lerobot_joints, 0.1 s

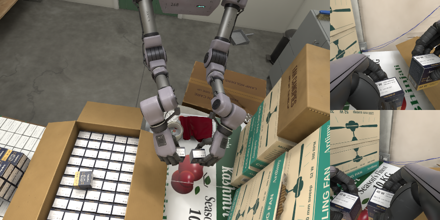R joints 40 -13 67 13 -67 14, 697 -56 256, -1 51 -86, 100 1 -1, 35, tips 15 20 124, 23 70 125, 5 70 125, -13 69 122, -32 65 109. L joints 36 -14 65 16 -61 13, 685 35 216, 0 -57 -82, -100 0 0, 35, tips 15 -21 124, 23 -71 125, 5 -71 125, -13 -71 122, -32 -67 109. Torso joints 402. Base. Camera 1052 -206 1060, -57 11 -81, 4 99 10
{"right_j1.pos": 40.5, "right_j2.pos": -12.9, "right_j3.pos": 67.0, "right_j4.pos": 12.8, "right_j5.pos": -67.3, "right_j6.pos": 14.0, "right_grip.pos": 36, "right_thumb_x.pos": 14.9, "right_thumb_y.pos": 19.9, "right_thumb_z.pos": 124.2, "right_index_x.pos": 22.5, "right_index_y.pos": 69.8, "right_index_z.pos": 125.4, "right_middle_x.pos": 5.0, "right_middle_y.pos": 69.7, "right_middle_z.pos": 124.9, "right_ring_x.pos": -12.7, "right_ring_y.pos": 68.7, "right_ring_z.pos": 122.0, "right_little_x.pos": -31.9, "right_little_y.pos": 65.3, "right_little_z.pos": 109.3, "left_j1.pos": 36.3, "left_j2.pos": -13.7, "left_j3.pos": 65.4, "left_j4.pos": 15.7, "left_j5.pos": -60.5, "left_j6.pos": 13.2, "left_grip.pos": 37, "left_thumb_x.pos": 15.3, "left_thumb_y.pos": -21.1, "left_thumb_z.pos": 124.1, "left_index_x.pos": 22.6, "left_index_y.pos": -71.1, "left_index_z.pos": 125.4, "left_middle_x.pos": 5.0, "left_middle_y.pos": -71.4, "left_middle_z.pos": 125.3, "left_ring_x.pos": -12.9, "left_ring_y.pos": -71.2, "left_ring_z.pos": 121.6, "left_little_x.pos": -32.2, "left_little_y.pos": -66.8, "left_little_z.pos": 109.3, "t1.pos": 402.0, "forward.pos": 0.0, "left.pos": 0.0, "turn_left.pos": 0.0}

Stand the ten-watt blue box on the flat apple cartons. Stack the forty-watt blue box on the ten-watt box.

{"right_j1.pos": 42.0, "right_j2.pos": -13.6, "right_j3.pos": 62.5, "right_j4.pos": 15.7, "right_j5.pos": -66.3, "right_j6.pos": 8.7, "right_grip.pos": 21, "right_thumb_x.pos": 16.2, "right_thumb_y.pos": 33.4, "right_thumb_z.pos": 121.7, "right_index_x.pos": 22.0, "right_index_y.pos": 63.0, "right_index_z.pos": 123.4, "right_middle_x.pos": 5.0, "right_middle_y.pos": 66.6, "right_middle_z.pos": 123.9, "right_ring_x.pos": -12.9, "right_ring_y.pos": 65.9, "right_ring_z.pos": 121.8, "right_little_x.pos": -32.1, "right_little_y.pos": 65.2, "right_little_z.pos": 109.3, "left_j1.pos": 33.3, "left_j2.pos": -14.4, "left_j3.pos": 60.4, "left_j4.pos": 12.3, "left_j5.pos": -49.6, "left_j6.pos": 16.0, "left_grip.pos": 21, "left_thumb_x.pos": 16.3, "left_thumb_y.pos": -34.2, "left_thumb_z.pos": 121.5, "left_index_x.pos": 21.7, "left_index_y.pos": -62.7, "left_index_z.pos": 123.6, "left_middle_x.pos": 5.0, "left_middle_y.pos": -68.4, "left_middle_z.pos": 124.4, "left_ring_x.pos": -12.9, "left_ring_y.pos": -69.8, "left_ring_z.pos": 121.3, "left_little_x.pos": -32.4, "left_little_y.pos": -67.0, "left_little_z.pos": 109.3, "t1.pos": 402.1, "forward.pos": 0.0, "left.pos": -0.1, "turn_left.pos": 0.0}
